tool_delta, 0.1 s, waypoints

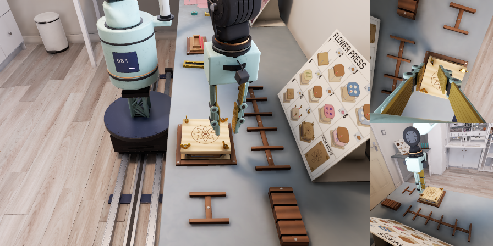R 95 549 620, 0 100 -1, -99 0 -11, 40. Base. Camera 674, -3 65 76, 100 4 0

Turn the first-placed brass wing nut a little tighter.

R494499488500499490500 B500500501
